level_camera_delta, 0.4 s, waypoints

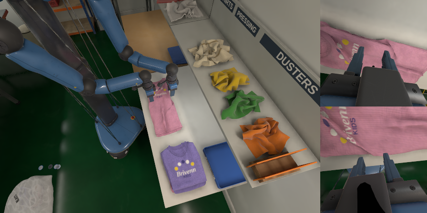R -94 898 614, 6 100 2, 30 0 -95, 44. L 51 899 659, 0 100 0, 30 0 -95, 44. Base. Camera 1002, -3 86 51, 100 3 0

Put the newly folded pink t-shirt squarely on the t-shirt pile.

R500500499 L500500499 B495516462
